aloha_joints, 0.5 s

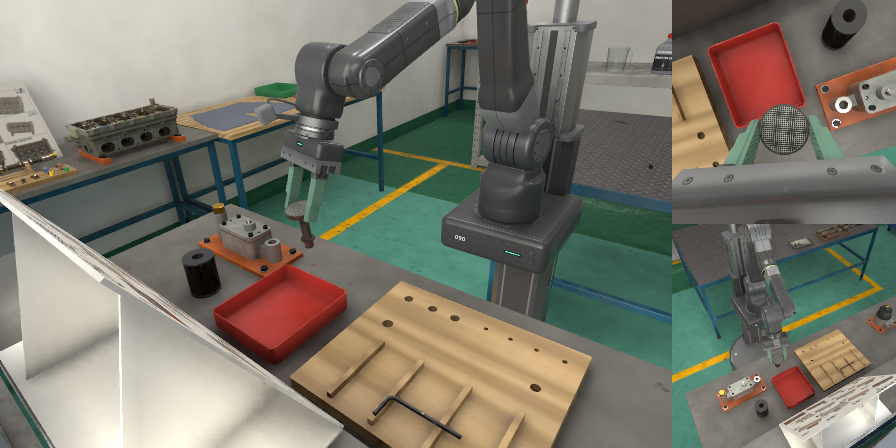R joints 9 30 80 -2 51 8, 609 -156 156, 31 -8 -95, -26 -96 -1, 54. Torso joints 441. Base. Camera 1056 329 465, -65 -60 -46, -65 76 -7
[0.150, 0.528, 1.399, -0.041, 0.891, 0.138, 0.49, 0.441, 0.000, 0.000, 0.000]

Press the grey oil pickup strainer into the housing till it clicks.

[0.318, 0.554, 1.410, -0.074, 0.762, 0.178, 0.41, 0.441, 0.000, 0.000, 0.000]
